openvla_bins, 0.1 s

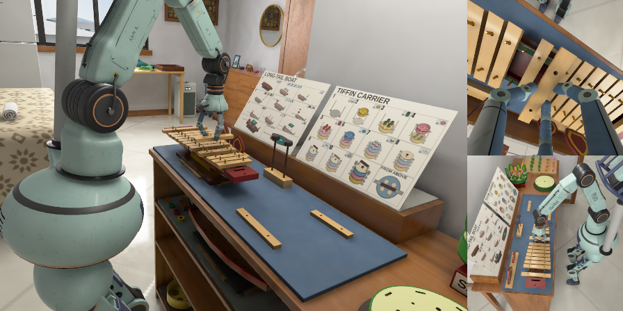R -74 -74 1186, -6 94 34, -51 -32 80, 29, tips 0 -23 147, 19 12 146, -18 12 147. Base. Camera 501, 7 -94 -34

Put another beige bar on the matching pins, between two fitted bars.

128 129 128 128 128 128 26 128 128 128 128 128 128 128 128 128 128 128 128
